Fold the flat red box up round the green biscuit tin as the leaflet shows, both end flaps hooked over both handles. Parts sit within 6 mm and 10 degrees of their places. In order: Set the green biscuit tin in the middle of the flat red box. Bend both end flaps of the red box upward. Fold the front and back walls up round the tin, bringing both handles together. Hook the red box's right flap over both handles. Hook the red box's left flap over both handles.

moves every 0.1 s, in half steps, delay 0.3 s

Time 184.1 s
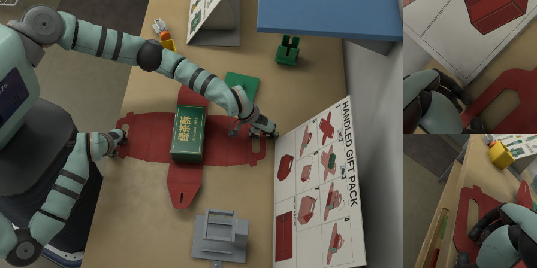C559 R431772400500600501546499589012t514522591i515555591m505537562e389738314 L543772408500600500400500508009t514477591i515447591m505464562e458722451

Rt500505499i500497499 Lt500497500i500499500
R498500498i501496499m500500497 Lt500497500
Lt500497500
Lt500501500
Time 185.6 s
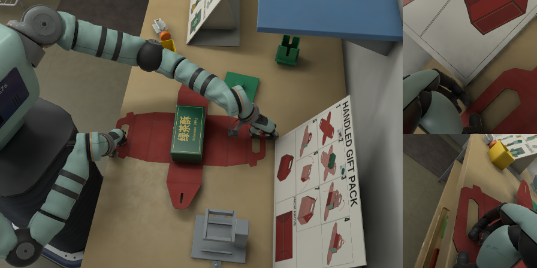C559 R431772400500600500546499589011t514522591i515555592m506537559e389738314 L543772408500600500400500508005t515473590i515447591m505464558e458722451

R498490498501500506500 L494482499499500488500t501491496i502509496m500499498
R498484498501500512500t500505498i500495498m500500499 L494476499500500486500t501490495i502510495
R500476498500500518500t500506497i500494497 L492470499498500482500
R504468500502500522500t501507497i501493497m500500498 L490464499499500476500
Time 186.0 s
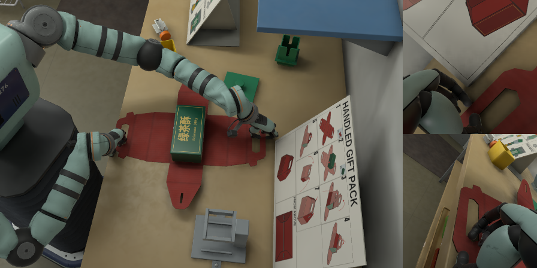C559 R431772400498600500546501589011t514522591i515554592m506537559e389737314 L543771408504600499400504508005t514473591i515447592m505463556e457724454

R506462499503500527500 L488460501499500472500t501489495i502511495m500500498
R508458499503500530500t500508497i501492497m500500498 L484458500497500470500e486508535
R512456499502500532500t500509496i501491496 L482456500498500468500
R514456500502500534500 L480454500498500468500
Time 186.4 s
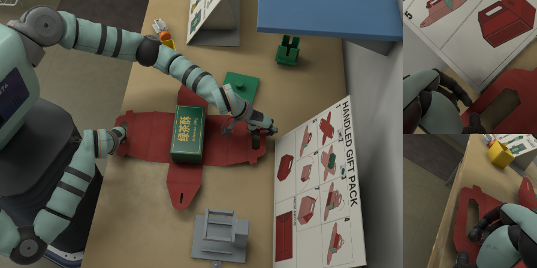C559 R431767400483599501546507589011t515522591i515554592m506537557e395731315 L543765408520598499402520508005t515473591i515447592m505463554e454726461

R516458498502500534500t500510495i502490495m500500499 L478456500498500468500
R518458498502500532500 L476460499497500470500
R520460498503500530500t500511495i502489495m500501498 L474462499497500472500
R522462498503500528500 L474462499499500472500
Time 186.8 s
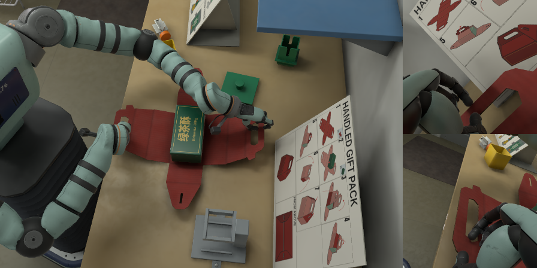C559 R433758400458591503542516589011t515522591i514554592m506537556e402722318 L540755408544590497410544507005t515473591i516448592m505463553e450729468

R523464496501500526500t500512494i502488494 L472464501499500472500
R523468496501500526500 L472468501499500474500
R520474498502502522500 L476474501498500478500
R516478498502500518500 L478480500498500482500e491508509
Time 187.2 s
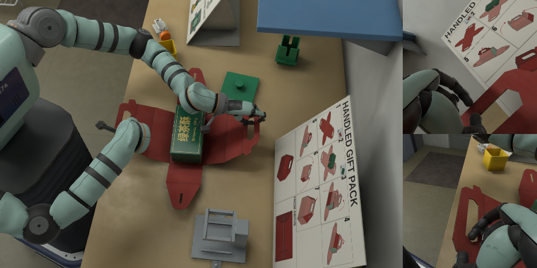C559 R437749400438579505537524590012t515522591i515554592m506538554e407714324 L536747408562578495422563506005t515473591i516448592m505463553e445733473

R512482499500500514500 L482484500500500486500
R510486499501500510500 L486488498501500490500
hold
L496496500500500498500
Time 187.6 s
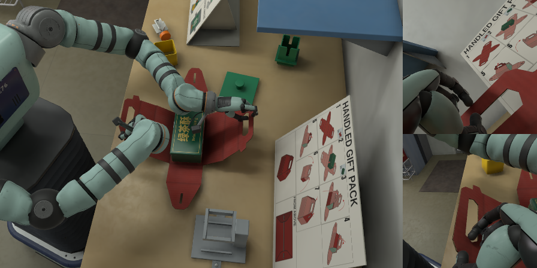C559 R441744399426567506533529590012t515522591i514554592m506538554e410710330 L531741409574567494433574505005t515473591i516448592m505463553e442735475

hold
hold
Li501508496
Lt501492498i500505501m500501503
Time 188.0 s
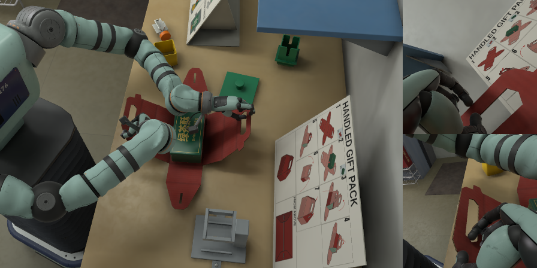C559 R442743399424565506532529590012t515522591i514554592m506538554e410709332 L531740409576564494436577505005t515473591i516448592m505463553e442736476

Lt502504508i499493511m499501520
Lt497521514i500474514m498482545
Lt499535511i502465509m498460548
Lt498531505i503474502m499452533
Lt499521499m500465511
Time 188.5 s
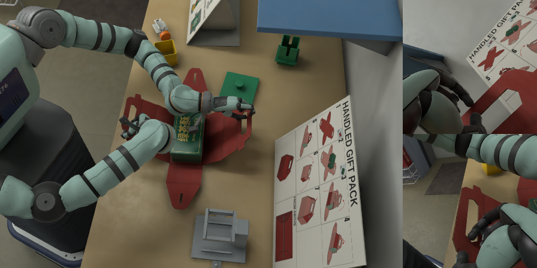C559 R442743399424565506532529590012t515522591i514554592m506538554e410709332 L531741409576564494436577505005t516473595i515445599m505466563e442736476

Li501495498m500483501
Lt499505499m500489499
Rt499509497i502491496m500500499
Rt504512497i501497499m500499501 Lm500495500
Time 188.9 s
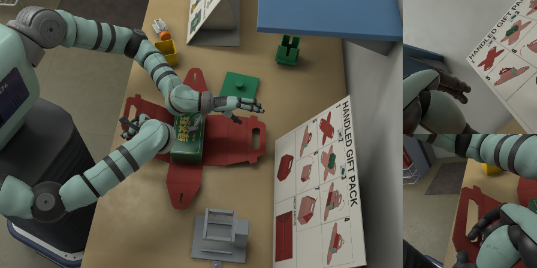C559 R442743399424565506532529590012t515522591i514554592m506538554e410709332 L531741409576564494436577505078t514508604i518413605m503419606e442736476

Rt523525496i499512508m499499521
Rt534538490i502546504m498524548
Rt533545481i506561490m498571544
Rt516543474i506552482m499588516
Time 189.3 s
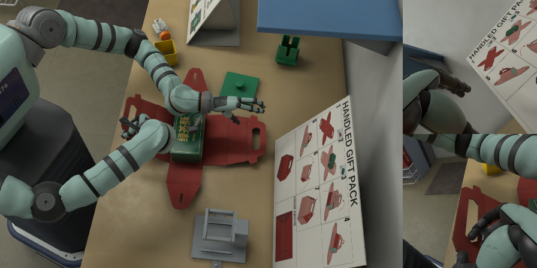C559 R442743399424565506532529590010t516523592i515555593m506537554e410709332 L531741409576564494436577505080t513510603i517414605m503411605e442736476

Rt500534476i507526483
Rt493520485i504509491
Rt495508494m500509493
Rt496503499m500507493 Lt500498501i501500500m500502500
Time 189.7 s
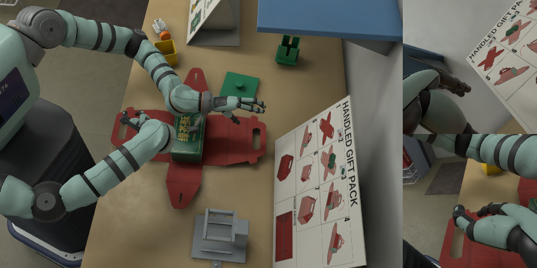C559 R443743399424565506532529590026t555573572i519616586m503608602e410709332 L531741409576564494436577505080t513511603i517414605m503410605e442736476

R491500491499500494500t497501501 L500498498501500508500t500493501i500505500m500507500
R484504478500500486500t498501500 L502502498502500516500t500489501i500510500m500512500
R477508467500498478500 L506504499501500524500t500488501m500512500
R474510461499498474500t501500500 L508504497503500530500m500512500
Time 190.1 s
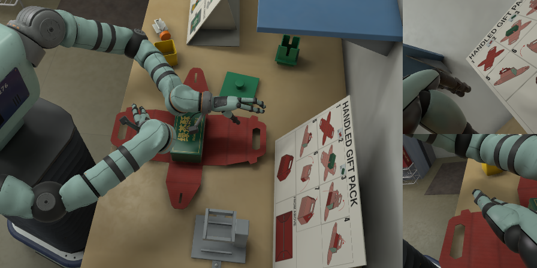C559 R442743399424565506532529590024t549587562i522621581m503627588e410710330 L531741409576565494435576505080t513510603i518415606m503411605e442735475

R473512457499498472500 L508504497504500535500t500493499i500505499m500512500
R471514457499496470500 L510504499502500534500t500496499i500510500m500512500
R471514457499496470500 L510506499502500534500t500493499i500511500m500512500e528470485
R471514457499498470500t499500500 L510506499504500535500t500490500i500511500m500505500
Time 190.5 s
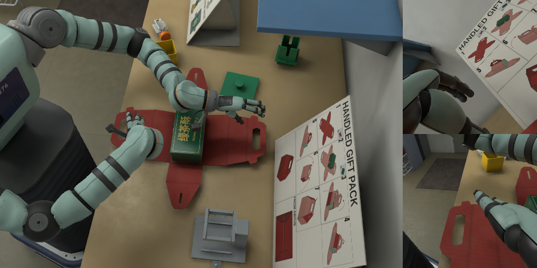C559 R438746392437578505536524590025t548587562i523621581m503629586e405714316 L532743408561579496421561506058t513497606i518425606m503426605e446732473

R471514457499498470500 L510506499502500534500t500490500i500505500m500505500
R469514456499496470500e451532452 L510506497502500534500t500498500m500501500
R469514456499496470500e446534458 L510506497504500535500t500496499i500505499m500505499
R471516457497498470500e444532458 L510506499504500535500t500498500i500502500m500502500
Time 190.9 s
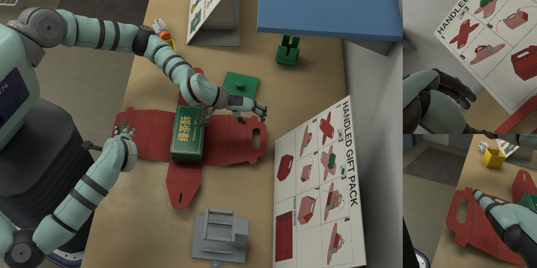C559 R433750382458591503539515591026t548587562i523621581m503629586e396720303 L535746408538592498408538507038t513489605i517437606m503437605e452726469

R471516457497498472500t498501500e442530461 L510508499502500534500t500495500m500501500
R470518458499496472500t500501500 L510508497502500534500t500495500i500503500m500501500
R474526465499496474500 L510506497502500534500t500499500i501500500m500499500
R477538471498498478500 L510510499502500534500t500499500i500499500
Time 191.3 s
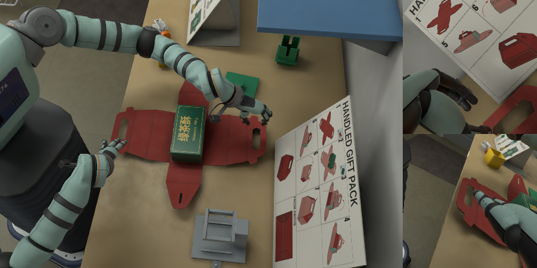C559 R427754373481598501540507591025t547587562i523621581m503629586e383727293 L537749408512599500401512508030t513484604i517441605m503441605e457721462

R487554489500498486500 L514524498501502524500i500498500m500499500
R495568508 L523542496503500512500
R503554527 L522548500
R510528541 L512546501
